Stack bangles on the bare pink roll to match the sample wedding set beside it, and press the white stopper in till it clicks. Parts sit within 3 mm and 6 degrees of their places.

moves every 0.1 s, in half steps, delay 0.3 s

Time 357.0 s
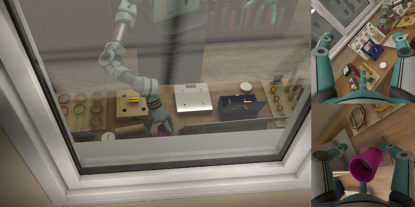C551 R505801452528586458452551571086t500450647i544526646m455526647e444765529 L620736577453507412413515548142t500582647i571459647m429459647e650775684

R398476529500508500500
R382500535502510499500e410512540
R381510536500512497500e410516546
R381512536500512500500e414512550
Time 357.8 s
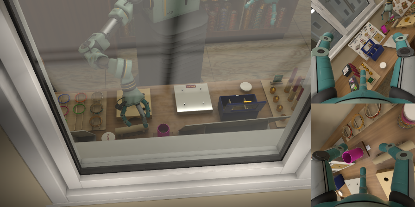C551 R476787459525586455458552575085t500450647i544525646m456525647e420760538 L620736577453507412413515548142t500582647i571459647m429459647e650776684

R383512539500518500500
R385512538500518500500
R385512538500518500500
R383512539500518500500
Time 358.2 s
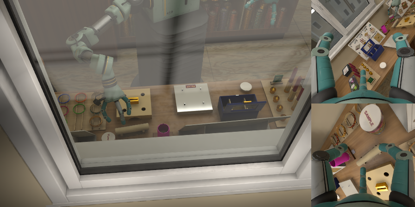C551 R454790466520585452466552578085t500450647i544525646m456525647e404759550 L620736577453507412413515548142t500582647i571459647m429459647e650776684

R383512539500516500500
R383512539500516500500
R385512538500518500500
R385510538500518500500
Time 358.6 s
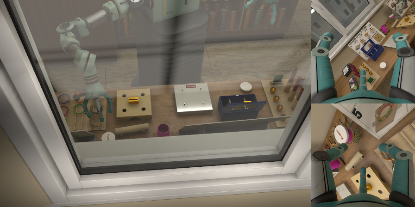C551 R429793473514585450477552582085t500450647i544525646m456525647e389751567 L620736577453507412413515548142t500582647i571459647m429459647e650775684

R385512538500516500500
R383512539500514500500
R383512539500514500500
R383512539500514500500
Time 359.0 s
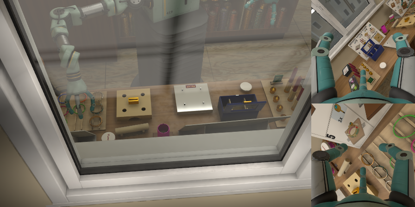C551 R410795479509585449485552584085t500450647i544525646m456525647e385743577 L620736577453507412413515548142t500582647i571459647m429459647e650775684

R385512538500514500500
R385512538500512500500
R391514536498508501500e493506519
R404522532498506501500
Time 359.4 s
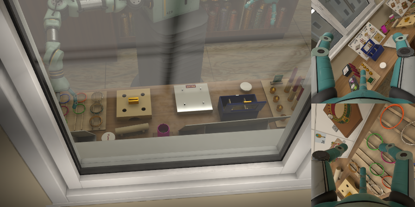C551 R385798486504585448494552585085t500450647i544525646m456525647e382735587 L620736577453507412413515548142t500582647i571459647m429459647e650775684

R427530526
R458530515
R482524507
hold
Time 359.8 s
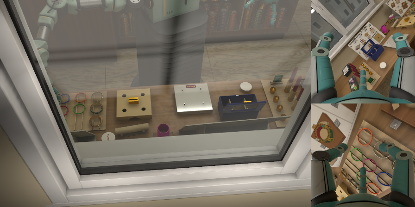C551 R365802492501585447498553585085t500450647i544525646m456525647e380736589 L620736577453507412413515548142t500582647i571459647m429459647e650775684

hold
hold
hold
hold
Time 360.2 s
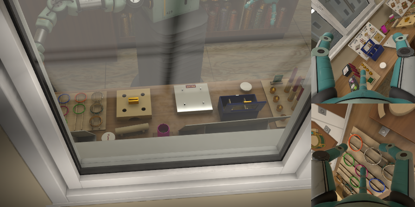C551 R361807493501585447498553585085t500450647i544525646m456525647e380737589 L620736577453507412413515548142t500582647i571459647m429459647e650775684

hold
R504498502
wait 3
R500500503500512500500t500502500i498499500m502499500
R498504501500526500500t500504500i495497500m505498500
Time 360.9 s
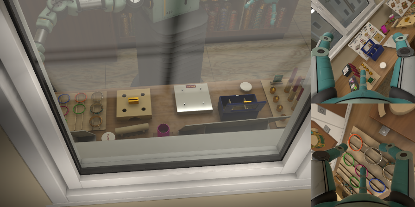C551 R361807493501585447498553585085t500450647i544525646m456525647e380737589 L620736577453507412413515548142t500582647i571459647m429459647e650775684

R500506500500536500500t500511498i486492498m514492498
R500504500500538500500t500504500i495497500m505497500
R501504502500540500500t500497500i503502501m497501500
R498502501498540501500m493504501
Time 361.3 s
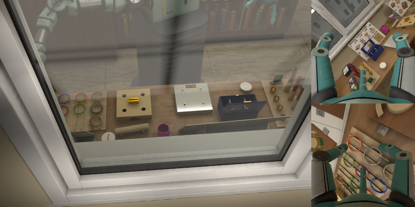C551 R361808493495585448507552585079t500453647i541524646m459524647e381736588 L620736577453507412413515548142t500582647i571459647m429459647e650775684

R500504500498540501500
R500506500500538500500i502501500
R501512502500534500500
R501518502500526500500
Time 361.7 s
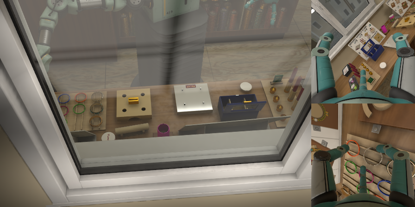C551 R360809493484585450526552581076t500453646i539523647m460523647e381734587 L620736577453507412413515548142t500582647i571459647m429459647e650775684

R501522502499516498500
R500522503
hold
R500504503
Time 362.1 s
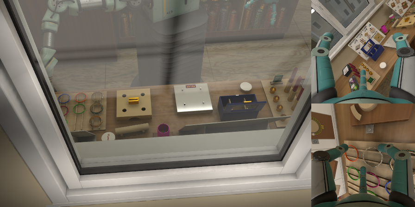C551 R360812493473585455543552574080t500452646i541524647m458524647e382735584 L620736577453507412413515548142t500582647i571459647m429459647e650775684

hold
hold
Rt500505500i495498500m505498500
hold
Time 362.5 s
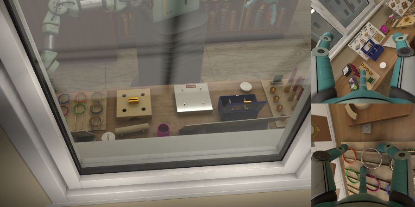C551 R360814493472585455545553572079t500452646i541523647m458523647e382736583 L620736577453507412413515548142t500582647i571459647m429459647e650775684

Rt500505500
Rt500505500i496498500m505498500
Rt500508499i490495498m511495498
Rt500518495i476487492m524487492
Rt500526491i465481484m534481484
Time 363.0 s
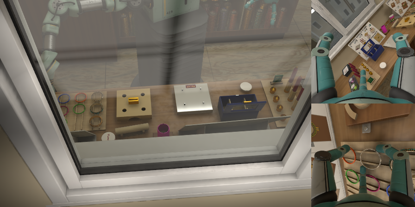C551 R360815493472585455545552572071t500456646i538521647m462521647e382736583 L620736577453507412413515548142t500582647i571459647m429459647e650775684

Rt500495502i499503501m501503501
R500484503i501507502
R501464502t500482505i501510502m501511502
R517444496i499507500m502506500
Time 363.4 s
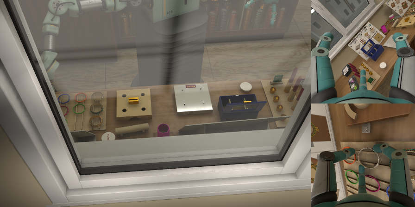C551 R360815493472585455545552572047t500479641i535509645m465511645e382736583 L620736577453507412413515548142t500582647i571459647m429459647e650775684

R548430488t500498500i497506500m503503500e500490506
R581436478501496502500i496505500
R603452470500492500500i496502500
R616472466500488500500i495500499m504499499
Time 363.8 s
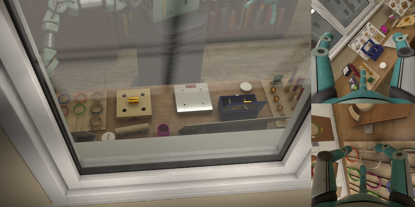C551 R362808492472585455545552572068t500460646i538521647m464522647e382734585 L620736577453507412413515548142t500582647i571459647m429459647e650775684

R618478465500484500500i495499499m504498499
R619480467500480500500i495498499m505497499
R619480467500478500500i495497499
R619480467500476500500i495496499m505497499
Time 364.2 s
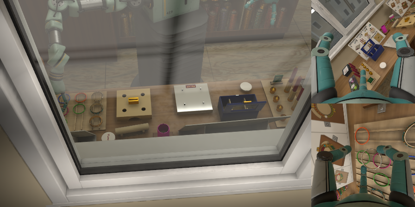C551 R381801487475585454541552575069t500460647i537524647m463523647e384737580 L620736577453507412413515548142t500582647i571459647m429459647e650775684

R619480467499474498500i494496499m506497499
R618480465499472498500
R618480465500470500500i494497499
R618480465500470500500i493497499m507498499
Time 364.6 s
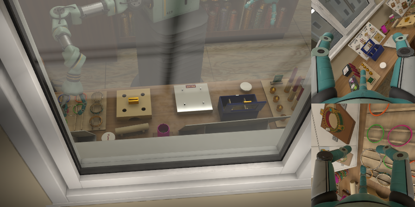C551 R401798481480585452531552579067t500460647i536522647m463521647e386744574 L620736577453507412413515548142t500582647i571459647m429459647e650775684

R618478465498470501500
R619480467498470501500
R620478465499470498500i493499499m508498499
R619480467499470498500i492499499
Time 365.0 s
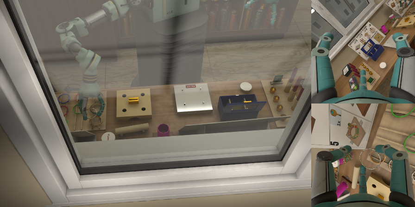C551 R427794473491585449514552584066t500460647i536520647m464520647e396760560 L620736577453507412413515548142t500582647i571459647m429459647e650775684

R618480465500470500500e569502436
R618480465500472500500m508499498e570488437
R618478465500474500500m509499498e570476440
R619480467499476498500i491499499e575482443
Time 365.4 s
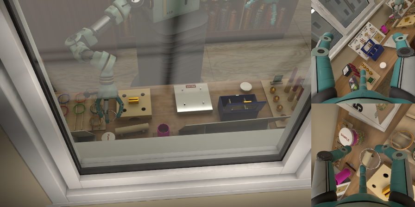C551 R450791467502585448497552585065t500460647i536519647m464520647e408764547 L620736577453507412413515548142t500582647i571459647m429459647e650775684

R618478465499478498500m509499499e582480445
R618480465499480498500i490500499e589482447
R619486467500482500500m509499499e589472453
R613492469500488500500m510499499e591480459
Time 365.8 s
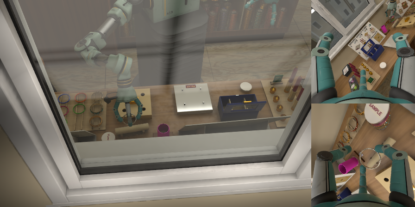C551 R470788461509585449484552584065t500460647i536520647m464520646e418761539 L620736577453507412413515548142t500582647i571459647m429459647e650776684

R603496473497494500500e588480464
R578506481i490499498e569488476
R548514488e544498486
R520514496i489498498m511499498e523506493
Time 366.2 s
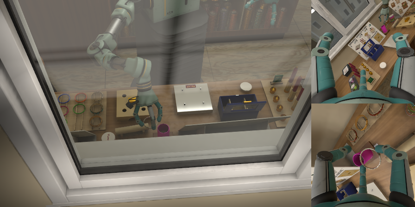C551 R493786454515586450475552582066t500460647i536521647m464520647e435756530 L620736577453507412413515548142t500582647i571459647m429459647e650776684

Re510504497
Rm511498498
Ri489498498
Rm512498498
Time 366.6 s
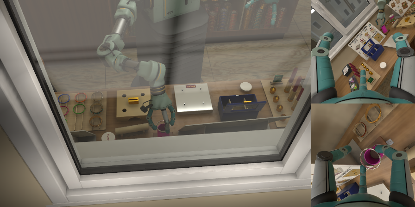C551 R504788452515585450474552581066t500460647i536520647m464520647e444755527 L620736577453507412413515548142t500582647i571459647m429459647e650775684

Ri488498498
hold
Ri488498497m512498497
hold
Rm513498497
R496498501
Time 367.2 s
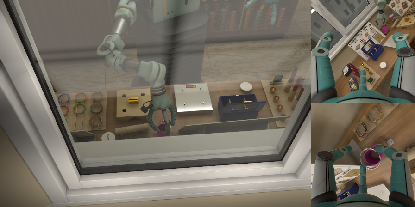C551 R504788452516585450474553581065t500460647i536520647m464520647e444755527 L620736577453507412413515548142t500582647i571459647m429459647e650775684

Ri487498498
R496498501
hold
Rm513497498
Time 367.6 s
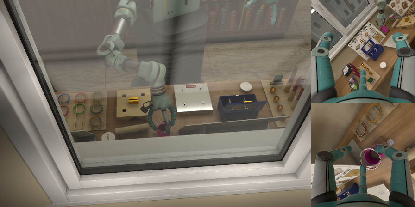C551 R504788452516585450474553581065t500460647i536520646m464520646e444755527 L620736577453507412413515548142t500582647i571459647m429459647e650775684

hold
R497500503i486498497m514497497
R498506504
R498512504i486497497
R498516501
R498520501i485497497
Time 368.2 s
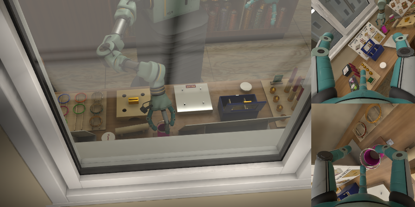C551 R504789451516585450474553581065t500460647i536520647m465520647e444755528 L620736577453507412413515548142t500582647i571459647m429459647e650776684

R498532501
R498544501m514498498
R497556503
R497562503m515498498
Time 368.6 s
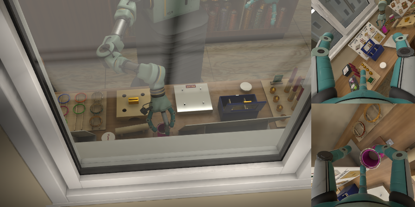C551 R504792452516585450474553581065t500460647i536520647m465520646e443757528 L620736577453507412413515548142t500582647i571459647m429459647e650776684

R498564501i485498497
R498560501i484498497
R498548501m515497497
R498532501
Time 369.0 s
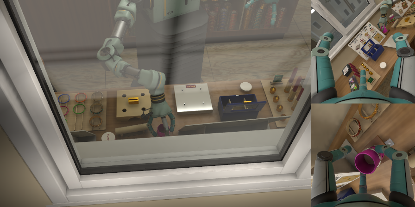C551 R504803452516585450474553581065t500460647i536520647m464520647e443764529 L620736577453507412413515548142t500582647i571459647m429459647e650775684

R500514503m516497496
hold
hold
hold
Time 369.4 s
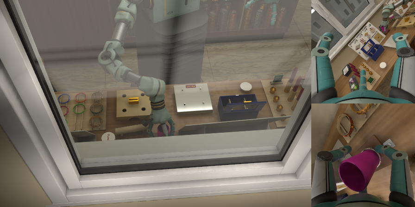C551 R503812451516585450474553581065t500460647i535520647m464520647e443768530 L620736577453507412413515548142t500582647i571459647m429459647e650775684

Rt500496500i487500497m512500497
Rt500490500i493504498m506504498
Ri495505498m504505498
Ri496505499m503504499
Ri498504499m502504499
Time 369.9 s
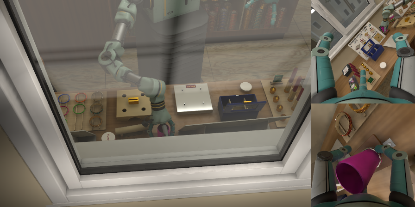C551 R504813452516585450474553581065t500459647i536520647m465520647e443769530 L620736577453507412413515548142t500582647i571459647m429459647e650775684

Ri499503500m501503500
Ri500503500m500503500
Ri501502500m499502500
Ri502502500m498502500
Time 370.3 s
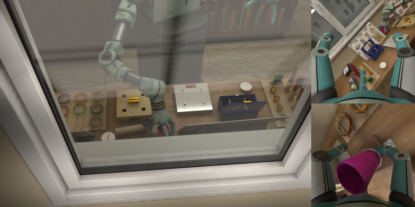C551 R504812452516585450474553581076t500450647i537525646m463525646e443768530 L620736577453507412413515548142t500582647i571459647m429459647e650775684

Ri503502501m497502501
Ri504502501m496501501
Ri505501501m495501501
Ri505501500m495500500
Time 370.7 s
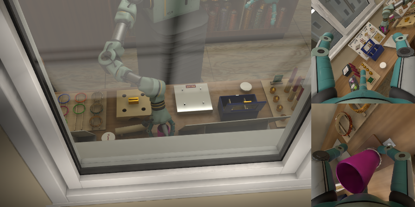C551 R504812452516585450474553581078t500450647i538526646m462526646e443768530 L620736577453507412413515548142t500582647i571459647m429459647e650776684

Ri505500500m495500500
R497496500i505501500
R497478500m497501500
R498454501i503501500
R498418501i500499500m500499500
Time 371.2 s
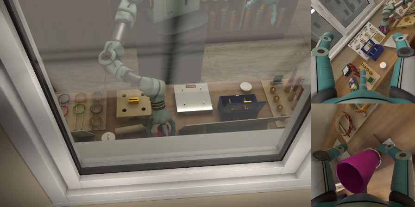C551 R504812452516585450474553581083t500450647i542526646m457525646e443768530 L620736577453507412413515548142t500582647i571459647m429459647e650776684

R498392501i499499500m501499500
R498374501
R494376502
R468394506500502500500
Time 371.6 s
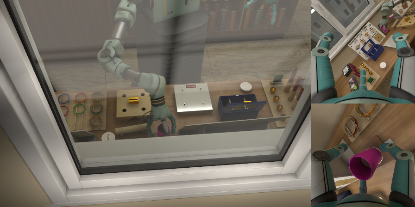C551 R504803452516585450474553581086t500450647i545526647m455526646e443764529 L620736577453507412413515548142t500582647i571459647m429459647e650776684

R437420509500504500500
R405458515500508500500
R387488518500512500500
R378510520500516500500
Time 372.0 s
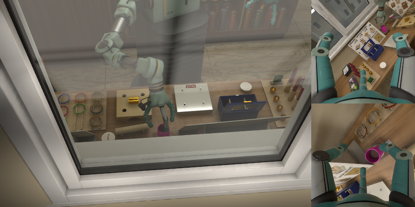C551 R500781452515585449475553581085t500450647i544526647m456525646e443752528 L620736577453507412413515548142t500582647i571459647m429459647e650775684

R376516522500520500500
R380520523500522500500
R380520523500522500500
R380522523500522500500
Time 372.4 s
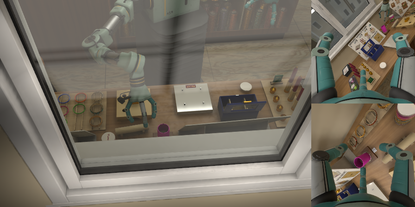C551 R479779455511585448482553583085t500450647i544526647m456525646e428750533 L620736577453507412413515548142t500582647i571459647m429459647e650776684

R379520525500524500500
R380520523500526500500
R380520523500526500500
R379520522500526500500
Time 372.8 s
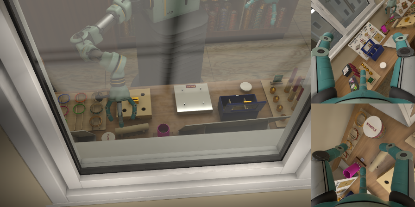C551 R457784459503585447494553584085t500450647i544526647m456525646e413752542 L620736577453507412413515548142t500582647i571459647m429459647e650776684

R379520522500526500500
R380520523500526500500
R380518523498526501500
R380518523498526501500
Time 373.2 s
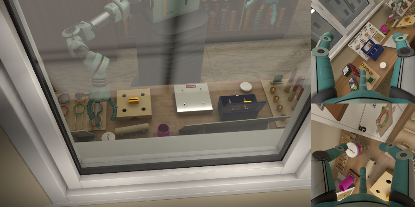C551 R433788462495585447509553584085t500450647i544526647m456525646e402752551 L620736577453507412413515548142t500582647i571459647m429459647e650776684

R380520523500524500500
R380520523500524500500
R380520523500522500500
R380520523498520501500
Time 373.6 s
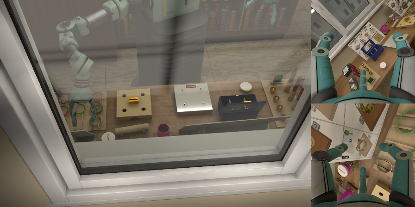C551 R408793466485584449524554581085t500450647i544526647m456525646e393751562 L620736577453507412413515548142t500582647i571459647m429459647e650775684

R380520523498518501500
R380518523498518501500
R385520522500516500500
R396526520500510500500
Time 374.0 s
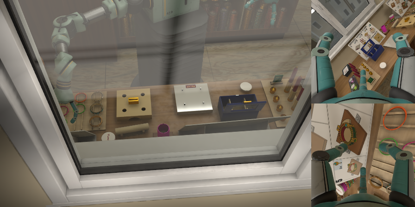C551 R387797469478584451534554577085t500450647i544526647m456525646e389750568 L620736577453507412413515548142t500582647i571459647m429459647e650775684

R415534518500506500500
R447534511
R475528508
R495514504
